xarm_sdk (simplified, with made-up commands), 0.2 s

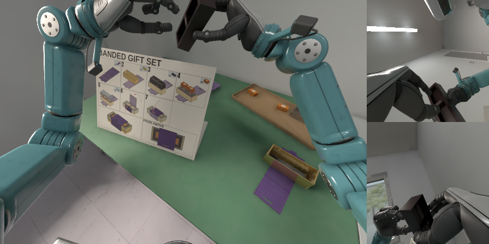R 571 68 335, -26 96 -13, 80 29 53, 43, tips 15 16 124, 21 74 125, 4 75 125. L 540 121 347, 49 -82 -27, 35 48 -81, 14, tips 15 -26 125, 16 -67 125, 6 -44 74. Base. Camera 211 18 413, 65 15 -74, 22 -98 0
right.set_servo_cartesian([571.1, 67.8, 335.4, 104.3, -56.9, -176.6])
right.set_gripper_position(381)
right.move_thumb(15.2, 16.3, 124.0)
right.move_index(21.2, 74.0, 125.0)
right.move_middle(4.2, 74.7, 125.1)
left.set_servo_cartesian([540.5, 121.1, 346.8, -108.8, 31.6, -159.1])
left.set_gripper_position(122)
left.move_thumb(15.4, -26.3, 124.6)
left.move_index(15.6, -66.6, 125.1)
left.move_middle(6.3, -43.5, 74.1)
base.move(0.0, 0.0, 0.0)

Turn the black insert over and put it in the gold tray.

right.set_servo_cartesian([571.4, 67.5, 335.2, 104.3, -56.9, -176.7])
right.set_gripper_position(346)
right.move_thumb(15.2, 19.1, 123.7)
right.move_index(21.1, 72.4, 124.8)
right.move_middle(4.2, 73.9, 125.2)
left.set_servo_cartesian([549.8, 106.8, 343.7, -109.4, 31.2, -159.5])
left.set_gripper_position(125)
left.move_thumb(15.5, -26.0, 124.6)
left.move_index(15.4, -66.9, 125.1)
left.move_middle(6.1, -43.5, 73.3)
